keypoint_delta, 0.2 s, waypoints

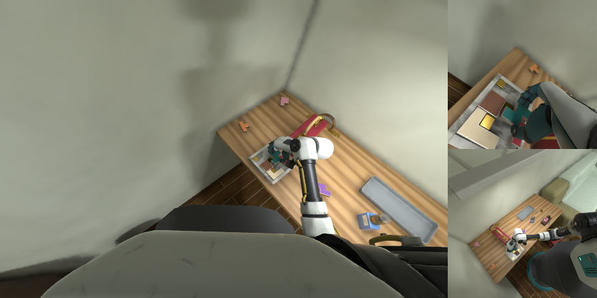R 236 693 366, 1 100 1, -61 0 80, 41, tips 15 17 125, 24 74 125, 7 74 125, -10 41 60, -21 40 54. Base. Camera 1544, 0 86 50, 100 0 0

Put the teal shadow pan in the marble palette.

R499502500494501512510501489t500507499i500496499m500496499r500500500l501500501 B500500500
